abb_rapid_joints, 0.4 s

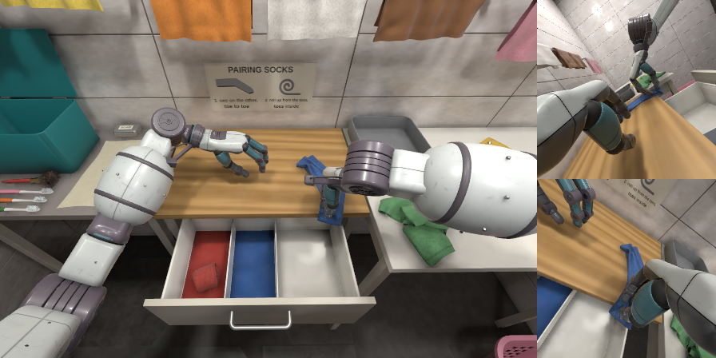R joints 90 55 -83 128 42 -83 80, 592 -164 866, -15 2 -99, 98 -10 -15, 11, tips 21 42 153, 30 74 154, 6 74 154. L joints 58 24 -22 91 94 -80 -61, 707 47 899, 0 -50 -87, 0 87 -50, 36, tips 21 -30 153, 30 -86 154, 6 -86 154. Torso joints 453. Base. Head 0 48. Camera 207 0 1409, 67 0 -74, 0 -100 0
T_ROB_R: MoveAbsJ [90.3,55.4,-82.6,128.1,42.3,-82.6,80.4], vmax, fine, tool0;
T_ROB_R: g_MoveTo 11.5;
T_ROB_R: Set_thumb [21.4,42.0,153.1];
T_ROB_R: Set_index [29.5,73.8,154.3];
T_ROB_R: Set_middle [5.5,74.0,154.1];
T_ROB_L: MoveAbsJ [57.6,24.1,-21.7,90.8,94.1,-79.9,-61.2], vmax, fine, tool0;
T_ROB_L: g_MoveTo 35.9;
T_ROB_L: Set_thumb [21.3,-29.8,153.0];
T_ROB_L: Set_index [30.0,-86.2,154.5];
T_ROB_L: Set_middle [5.9,-86.0,154.5];
Set_torso [453.5];
Set_base [0.0,0.0,0.0];
Set_head [0.0,47.9];

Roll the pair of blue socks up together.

T_ROB_R: MoveAbsJ [92.2,53.3,-80.3,120.8,58.9,-84.4,73.2], vmax, fine, tool0;
T_ROB_R: g_MoveTo 17.0;
T_ROB_R: Set_thumb [21.4,40.5,153.1];
T_ROB_R: Set_index [30.0,77.1,155.0];
T_ROB_R: Set_middle [5.2,78.2,155.2];
T_ROB_L: g_MoveTo 36.1;
T_ROB_L: Set_thumb [21.5,-29.5,153.1];
T_ROB_L: Set_index [30.0,-86.1,154.5];
Set_base [-0.1,0.0,0.0];
Set_head [0.0,47.8];
